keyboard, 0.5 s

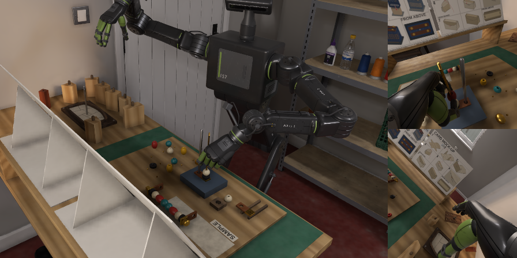R -289 415 1391, 0 100 0, -61 0 -79, 96, tips 15 -12 123, 21 106 124, 4 106 125, -13 107 122, -28 104 102. L 76 710 1004, -29 90 31, 74 1 68, 9, tips 17 -30 107, 18 -62 108, 7 -45 62, -11 -43 56, -22 -42 51. Base. Camera 817, 2 50 87, 100 -5 0

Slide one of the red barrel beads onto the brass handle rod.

L> f20 x2 thumb 0 5 2 index -2 -8 5
